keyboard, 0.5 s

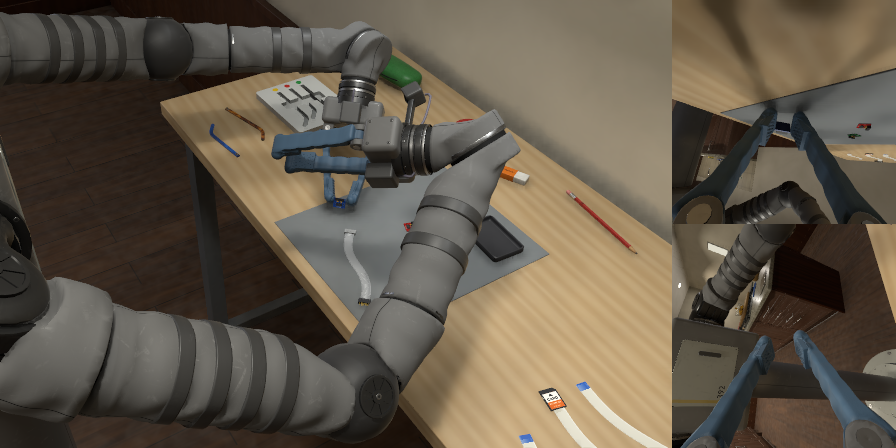R -46 574 801, -92 26 28, 36 84 40, 26. L 29 776 964, -13 71 -70, 98 -1 -20, 19. Camera 799, 2 66 75, 100 -3 0

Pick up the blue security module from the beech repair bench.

L> f1 s1 i5 l1 z10
